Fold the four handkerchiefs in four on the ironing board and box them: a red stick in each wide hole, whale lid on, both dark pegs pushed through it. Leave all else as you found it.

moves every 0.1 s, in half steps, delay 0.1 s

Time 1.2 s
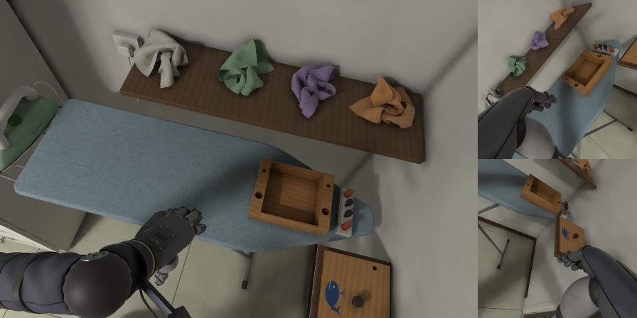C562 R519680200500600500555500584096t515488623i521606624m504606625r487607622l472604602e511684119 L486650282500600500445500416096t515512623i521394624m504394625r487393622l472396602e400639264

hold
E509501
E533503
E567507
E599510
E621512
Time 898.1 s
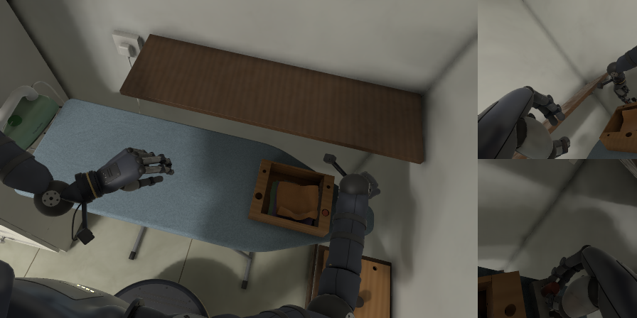C562 R604724345500600500583500556012t515531625i524559626m506556625r490542556l478542551e558671254 L469671330566567534440574469024t515473624i523433625m507434625r490460566l479461560e360623344

R497454499t501515496
R493446494e516478486
R486444486m500494497
R472454483500498500500
R455468487500496500500
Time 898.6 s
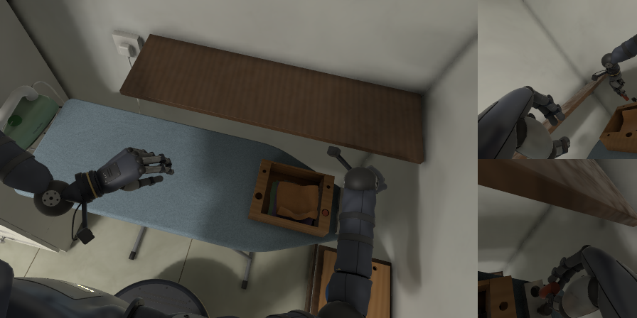C562 R601711342500600500582500557012t515531625i524559626m506556625r490543556l478542551e562666249 L469671330566567534441574469024t515473624i523433625m507434625r490460566l479461560e360623344

R443480491
R438490493500496500500
R437494496500496500500
R437498496498494501500
R436500494499492503500
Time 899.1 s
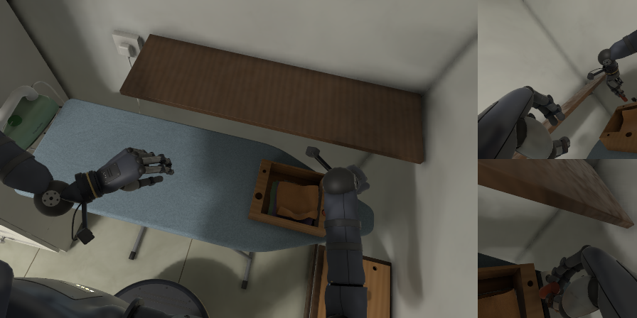C562 R585708340501600500580499560012t515531625i524559626m506556625r490543556l478542551e562668245 L469671330566567534440574469024t515473624i523433625m507434625r490460566l479461560e360623344

R436500494501492502500
R437500496500492500500
R437500496500492500500
R437500496498492501500e497506499
R437500496498492501500
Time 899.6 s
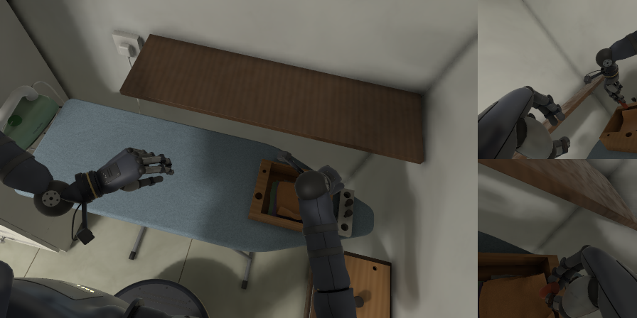C562 R567708339500600500575500566012t515531625i524559626m506556625r490543556l478542551e560670243 L469671330566567534440574469024t515473624i523433625m507434625r490460566l479461560e360623344

R437500498500492500500
R437500498500492500500
R435500498500492500500
R435500498501492502500
R435502498501492502500
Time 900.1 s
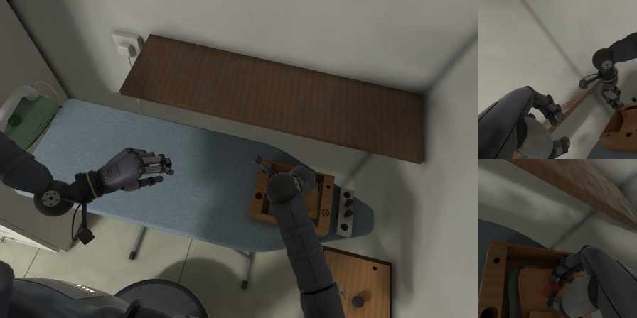C562 R550708339500600501570499571012t515531625i524559626m506556625r490543556l478542551e557675244 L469671330566567534441574469024t515473624i523433625m507434625r490460566l479461560e360623344

R437506498498492501500
R442508500498494501500
R449508502500494500500t501515495i498490496m500495498
R460508502
R471508502500496500500
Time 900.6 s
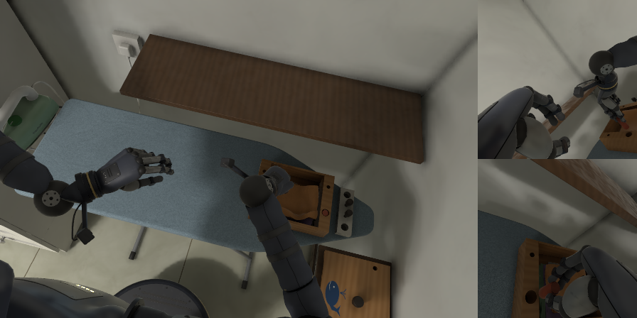C562 R535710339500600500566500575012t514531625i523559626m506557625r490543556l478542551e552680248 L469671330566567534441574469024t515473624i523433625m507434625r490460566l479461560e360623344

R483504500
R493502498
hold
R500500500
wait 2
R500500500
R500504500
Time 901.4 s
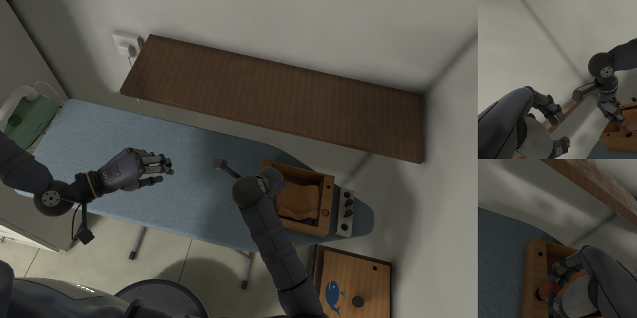C562 R533710339500600500565500576012t514531624i523559625m506557625r490543556l478542551e551681248 L469671330566567534441574469024t515473624i523433625m507434625r490460566l479461560e360623344

R500506500
R498508501
R498510501
R500512500
R500512500e503498497
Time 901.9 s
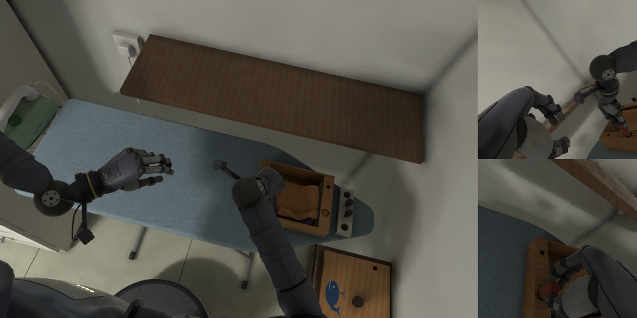C562 R533713339500600500565500576012t514531624i523559625m506557625r490543556l478542551e550681248 L469671330566567534441574469024t515473624i523433625m507434625r490460566l479461560e360623344

R499512498
R499510498
R500512500
R500512500
R500512500
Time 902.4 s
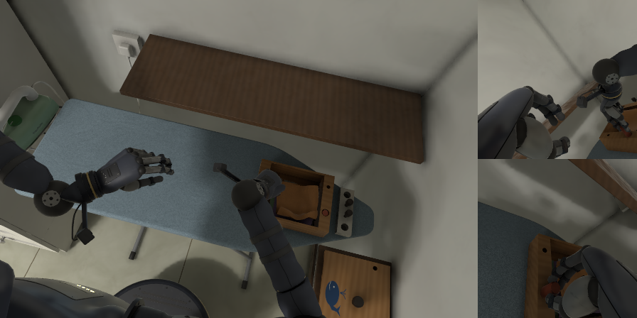C562 R533716339500600500565500576012t514531624i523559625m506557625r490543556l478542551e550681247 L469671330566567534441574469024t515473624i523433625m507434625r490460566l479461560e360623344

R500510500
R500508500
R500506500
R500506500
hold
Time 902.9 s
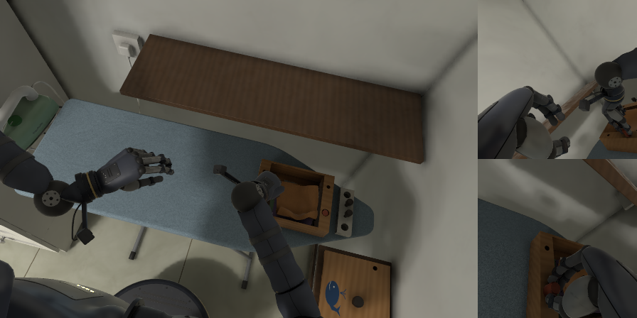C562 R533719339500600500565500576012t514531624i523558625m506557625r490543556l478542551e550682247 L469671330566567534441574469024t515473624i523433625m507434625r490460566l479461560e360623344

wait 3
Rt501508498i499495498m500497499
Rt500499500i500499500m500499500
Rt500498500i500501500m500502500
Rt500498500i500503500m500503500
Rt500497500i500504500m500504500
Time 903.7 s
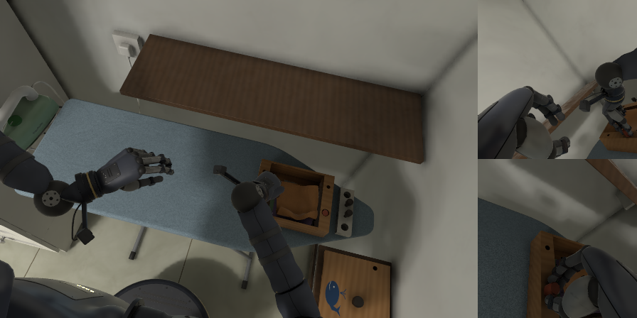C562 R533719339500600500565500576015t514528625i524560626m506558626r490543556l478542551e550682246 L469671330566567534441574469024t515473624i523433625m507434625r490460566l479461560e360623344

Rt500493500i500509500m500511500r500499502l500499501
Rt500492500i500511500m500513500r500500504l500500503
Rt501496500r500499504l500499503
Ri500504500r500498506l501498506
Rr500498505
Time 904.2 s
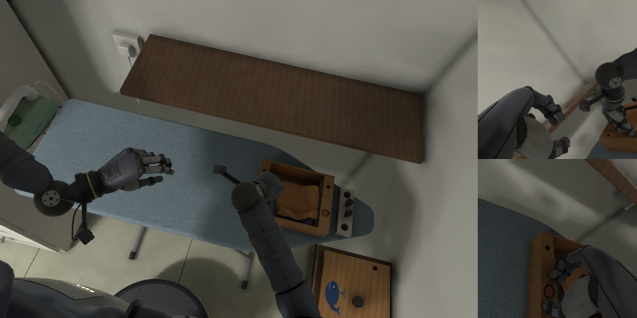C562 R533719339500600500565500576036t515521625i524572626m506572626r490542560l478541554e550682247 L469671330566567534441574469024t515473624i523433625m507434625r490460566l479461560e360623344

Rm501500500r500500503l500500503
Rr500500502l500500502
Rr500500502
hold
hold
Rl501499501
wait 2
R504484494500504500500t500493500i500507500m500507500
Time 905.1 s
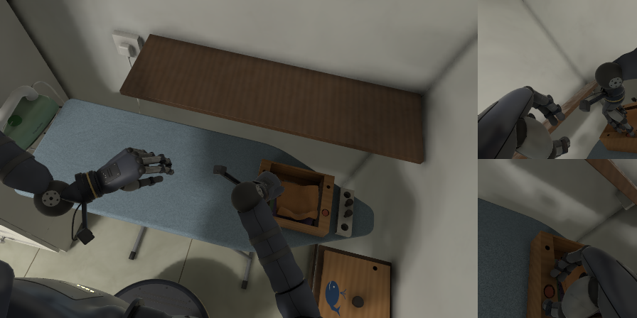C562 R533719339500600500565500576035t515522625i524572626m507572626r490541566l479539560e550682246 L469671330566567534441574469024t515473624i523433625m507434625r490460566l479461560e360623344

R512466487500508500500
R522452479500512500500
R529448470500518500500
R538458460500524500500
R545470453500530500500
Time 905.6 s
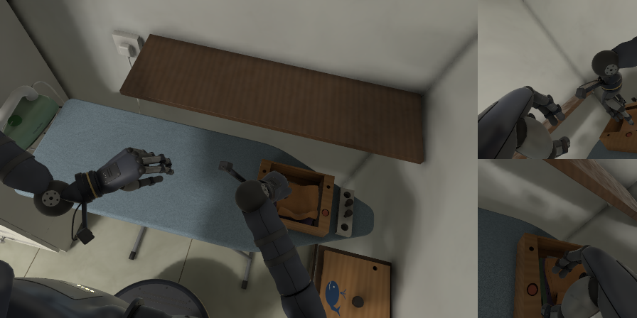C562 R538708333500600500574500568049t515515625i524579626m507579626r490541566l479539560e554679244 L469671330566567534441574469024t515473624i523433625m507434625r490460566l479461560e360623344

R551478447500532500500e519478465
R555480441498532501500e521474458
R558482438498532501500e519474453
R557486436500532500500e515474449
R557488434499532498500e513474448
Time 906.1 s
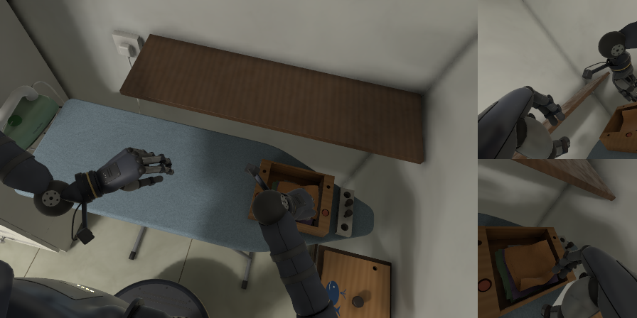C562 R553702318499600501590500543049t515515625i524579626m507579626r490541566l479539560e558672231 L469671330566567534441574469024t515473624i523433625m507434625r490460566l479461560e360623344

R557490434497532499500e510474447
R557492434500532500500
R557494434500532500500
R555494435497532499500
R553496435497532499500
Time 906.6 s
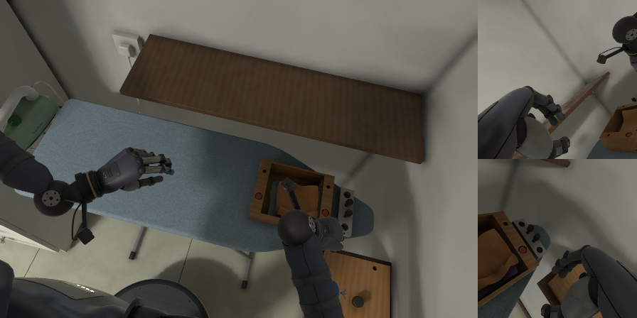C562 R568700300500600501599500514049t515515625i524579626m507579626r490541566l479539560e559667216 L469671330566567534441574469024t515473624i523433625m507434625r490460566l479461560e360623344

R550502439500532500500
R548506439500534500500
R546508440499534498500
R546510440497534499500e482504470
R543514439497532499500e481504473
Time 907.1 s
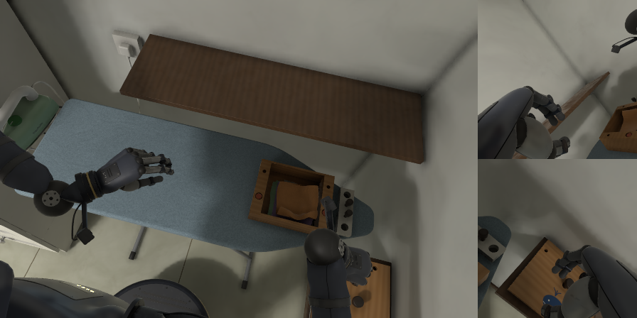C562 R582701283500600501598500482049t515515625i524579626m507579626r490541566l479539560e553669207 L469671330566567534441574469024t515473624i523433625m507434625r490460566l479461560e360623344

R542516442500532500500e481508477
R536516448500528500500
R531514457499524498500
R522512468499520498500
R515510477500514500500
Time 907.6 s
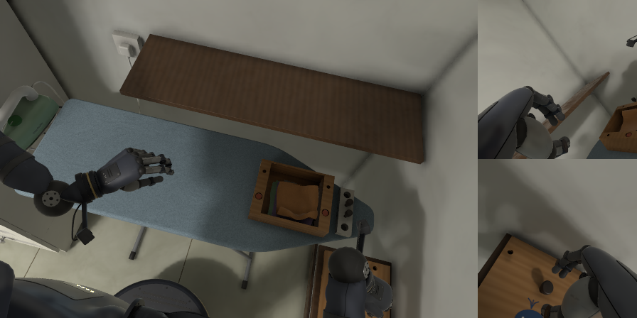C562 R592705268500600501590500457049t515515625i524579626m507579626r490541566l479539560e548671202 L469671330566567534440574469024t515473624i523433625m507434625r490460566l479461560e360623344

hold
R501502497
R500500500
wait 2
R500506500
R500514500497500499500
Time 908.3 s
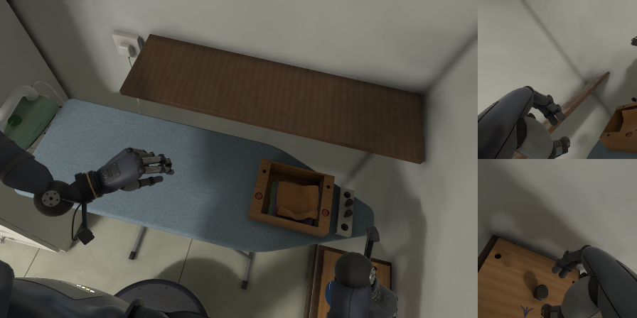C562 R593706266500600501588500453049t515515625i524579626m507579626r490541566l479539560e547672201 L469671330566567534441574469024t515473624i523433625m507434625r490460566l479461560e360623344

R500520500
R501524502
R500528500
R500528500
R500526500e497500497
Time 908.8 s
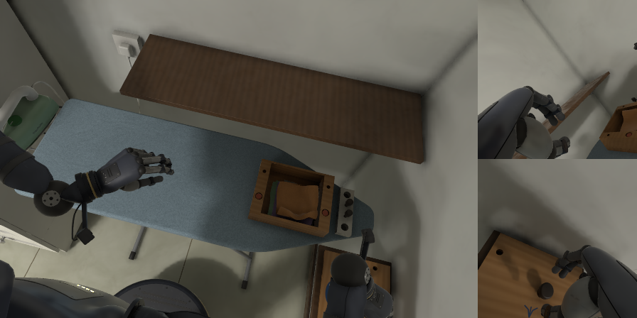C562 R593713266500600499588500453049t515515625i524579626m507579626r490541566l479539560e546673202 L469671330566567534440574469024t515473624i523433625m507434625r490460566l479461560e360623344

R500524500
R500520500
R499516498
hold
hold
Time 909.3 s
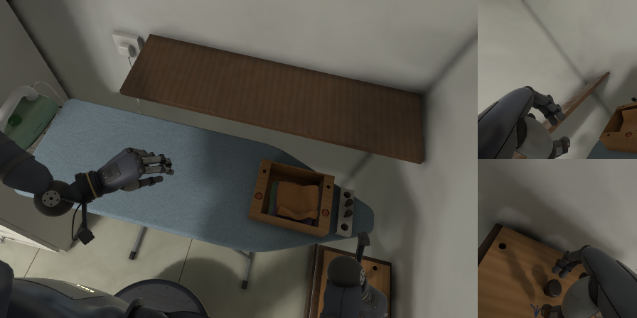C562 R593718266500600499588500453049t515515625i524579626m507579626r490541566l479539560e545674201 L469671330566567534440574469024t515473624i523433625m507434625r490460566l479461560e360623344

hold
R500500500500498500500t500507500i500495500m500494500
hold
Rt500507500i500494500m500494500
R499500498t500505500i500494500m500494500
Rt500504500i500494500m500494500
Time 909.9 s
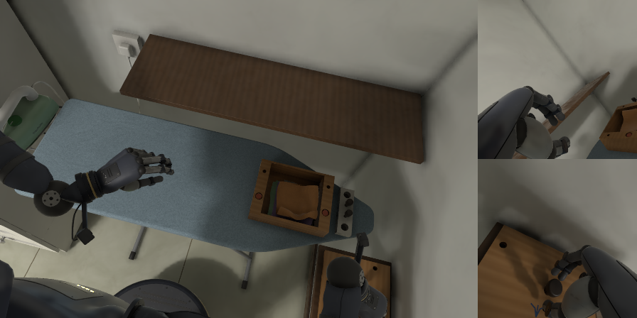C562 R593718266500600499589500454036t515522625i524573626m507573626r490541566l479539560e545674201 L469671330566567534440574469024t515473624i523433625m507434625r490460566l479461560e360623344

R500500500t500504500i500494500m500494500
Rt500505500i500494500m500494500
Rt500505500i500494500m500494500
Rt500505500i500494500m500499500
Rt500502499i500498499m500498499
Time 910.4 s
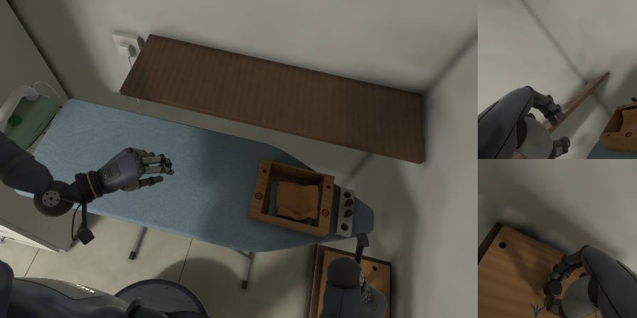C562 R594718266500600499589500454023t515527625i524565626m507565626r490541566l479539560e545674201 L469671330566567534440574469024t515473624i523433625m507434625r490460566l479461560e360623344

Rt501515496i499493498m499493497r500500499l500501498
Rt502527490i498488495m499486494r500500497l500500497
Rm499488495l501500497
Ri498487496m500488495r500500497l501500497
Rr500500497
Rl500500498
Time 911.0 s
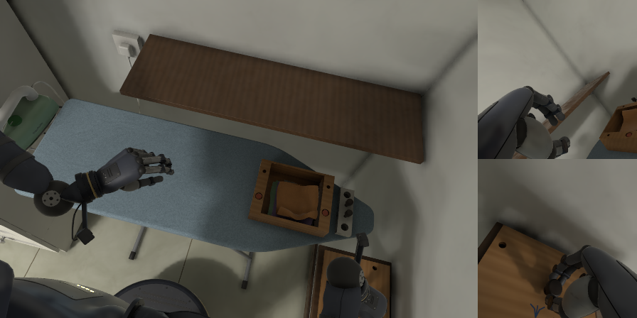C562 R593719266500600499589500454019t515529624i524564625m507564625r490541562l479539556e545674201 L469671330566567534440574469024t515473624i523433625m507434625r490460566l479461560e360623344

Rt503525491m499487495r500500497l500500498
R500494500
R499488498t503527490i497486495r500501497l500501498
R499480498m499486494l500501498
R498476501502500499500i498485495r500501498
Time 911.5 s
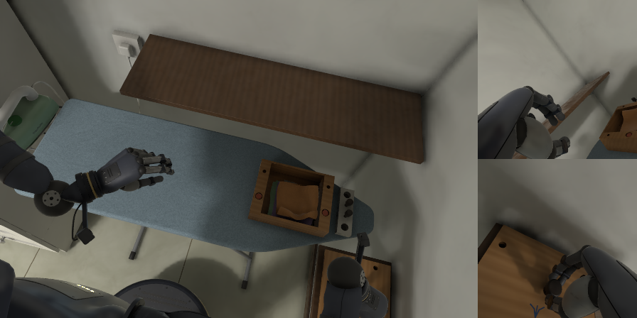C562 R593716266500600499589500454019t515529624i523564626m506563625r490541558l479540553e545673201 L470671330566567534440574469024t515473624i523433625m507434625r490460566l479461560e360623344

R496472501t504531487i498483494m500485493r500501498l500501499
R494472502t504534485i497482493m500484492l500501499
R491474505r499501499
R486478509r499501499l500501499
R483480511
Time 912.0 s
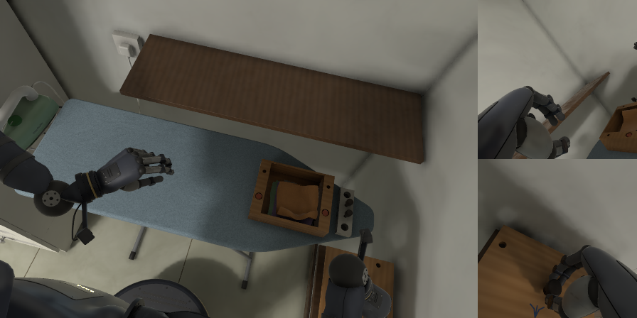C562 R592710267500600500589500454018t515530624i523563626m506563625r490542556l478541551e546673202 L470671330566567534440574469024t515473624i523433625m507434625r490460566l479461560e360623344

R481484511e509496507
R481486511
R481488511
R481490513
R483492511
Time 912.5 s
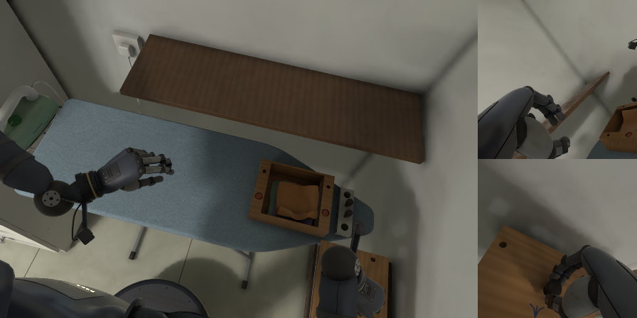C562 R586707270501600500589500454018t515530624i523563626m506563625r490543556l478542551e548673204 L469671330566567534440574469024t515473624i523433625m507434625r490460566l479461560e360623344

R488494509
R491496505
R494496502501500502500
hold
hold
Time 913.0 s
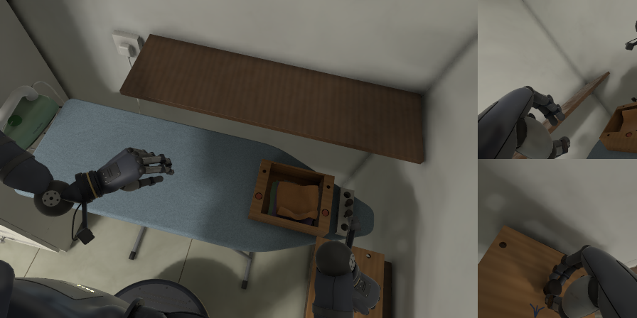C562 R584706272500600500589500454018t515530624i523563626m506563625r490543556l478542551e548673205 L469671330566567534440574469024t515473624i523433625m507434625r490460566l479461560e360623344

hold
R491498510500496500500
R481496522500492500500
R472494534499488498500e518492519
R464494541499486498500e530480523
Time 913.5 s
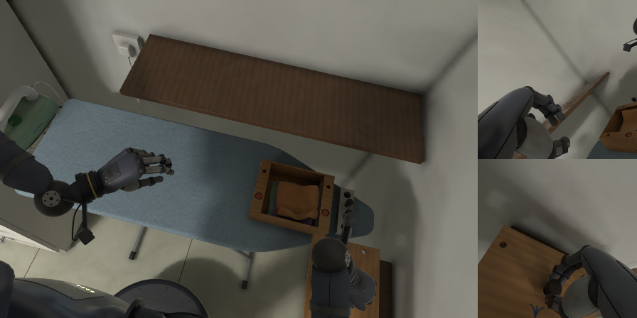C562 R581706276500600500591500459018t515530624i523563626m506563625r490543556l478542551e550673208 L469671330566567534440574469024t515473624i523433625m507434625r490460566l479461560e360623344

R460494547500482500500e534478528
R461494549500478500500e529482532
R465496549500476500500e522488530
R470496545501474502500e516492526
R476498539501474502500
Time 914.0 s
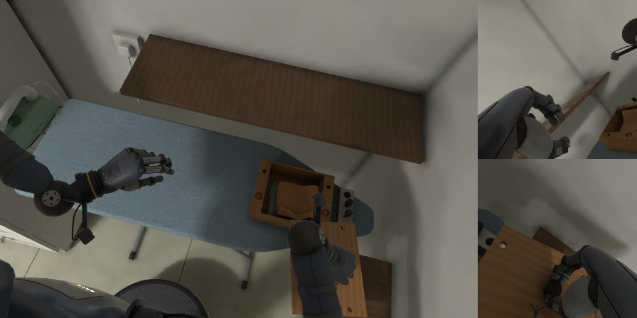C562 R571705289500600500598499478018t515530624i523563626m506563625r490543556l478542551e557669215 L469671330566567534440574469024t515473624i523433625m507434625r490460566l479461560e360623344

R479498536500474500500
R480498533500474500500
R481498530501472502500
R483498530501472502500
R483498530502474499500
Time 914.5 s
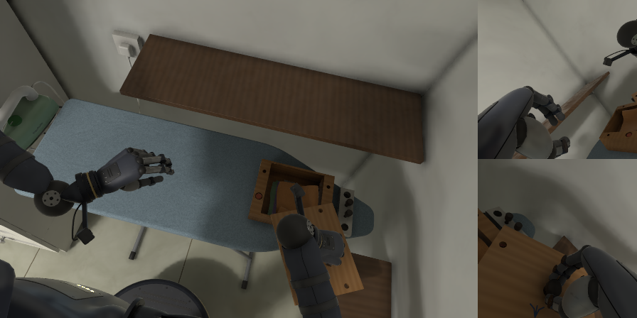C562 R566705298500600499600500504018t515530624i523563626m506563625r490543556l478542551e559667219 L469671330566567534440574469024t515473624i523433625m507434625r490460566l479461560e360623344

R485498527502474499500
R486498526500474500500
R489498528500472500500t503534485i498481493m499484493
R489498528500472500500e511484507
R489498528500474500500e511484507
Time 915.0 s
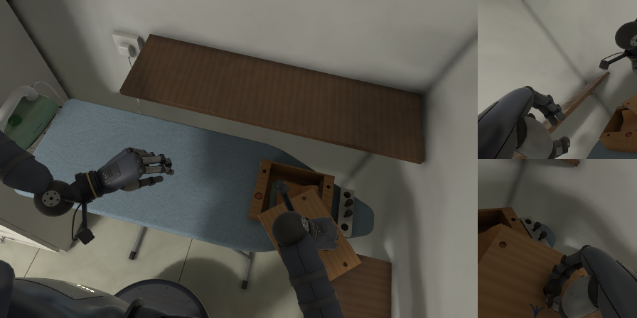C562 R563705306500600499596500529018t515530624i525563625m506563625r490543556l478542551e562664221 L469671330566567534440574469024t515473624i523433625m507434625r490460566l479461560e360623344

R490496529501474502500e509488507
R490498531501474502500e507492508
R490498531502474499500e506494511
R490498531502474499500
R491498533500472500500
